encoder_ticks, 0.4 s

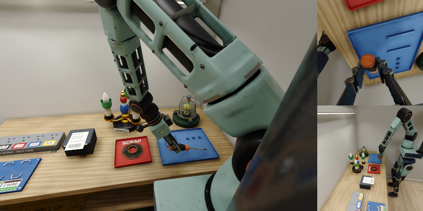R joints -50 48 -24 123 -21 27 -43, 380 36 84, 3 -51 -86, 100 5 1, 32. Torso joints 454. Base. Camera -87 187 580, 85 -13 -51, -14 -99 2
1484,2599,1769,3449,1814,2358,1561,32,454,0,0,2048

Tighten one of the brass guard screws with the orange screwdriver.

1808,2375,1930,3540,1924,2302,1245,0,454,0,0,2048
